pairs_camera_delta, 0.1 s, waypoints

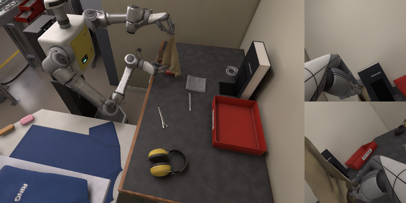R 88 -228 1158, 89 -15 42, 39 71 -58, 0, tips 17 44 135, 21 55 136, 7 52 136, -12 52 132. L 109 -385 984, 63 62 46, -76 39 52, 0, tips 18 -46 135, 18 -56 136, 6 -48 132, -11 -51 132. Base. Camera 1820, -1 -62 -78

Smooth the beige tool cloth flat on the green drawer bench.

R: position x=-4 y=+17 z=-20 rotation rx=-2.1 ry=-4.7 rz=-1.0 thumb thumb_x=+4 thumb_y=+28 thumb_z=-12 index index_x=+0 index_y=-17 index_z=-7 middle middle_x=-1 middle_y=-8 middle_z=-4 ring ring_x=+0 ring_y=+0 ring_z=+0 | L: position x=+0 y=+2 z=+4 rotation rx=+0.0 ry=+0.0 rz=+1.0 grip=+1 thumb thumb_x=+4 thumb_y=-29 thumb_z=-13 index index_x=+3 index_y=+18 index_z=-7 middle middle_x=+0 middle_y=+2 middle_z=-1 ring ring_x=+0 ring_y=+0 ring_z=+0 | base forward=+0 left=+0 turn_left=+0.0
